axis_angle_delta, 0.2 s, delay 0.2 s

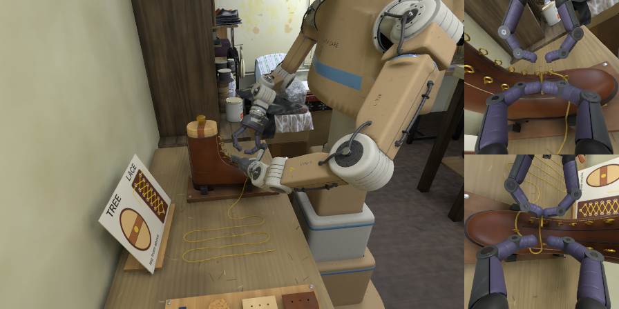R 369 -12 143, 44 55 -71, 83 6 55, 12, tips 0 -15 130, 0 14 131. L 374 23 132, 20 -93 -32, -87 -2 -48, 0, tips 0 7 130, 0 -7 131. Base. Camera 447 828 642, -4 -86 -51, -100 8 -5

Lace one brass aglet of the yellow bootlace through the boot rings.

right position: 1.8 3.2 -1.9; rotation: 0.50 0.73 -0.46 4.4; gripper: 1.2; thumb: 0.0 -0.1 0.0; index: 0.0 0.0 0.0
left position: 1.9 3.5 -1.9; rotation: 0.79 -0.61 -0.05 2.1; thumb: 0.0 -1.0 -0.6; index: 0.0 1.6 -1.1
base: 0.0 0.0 0.0
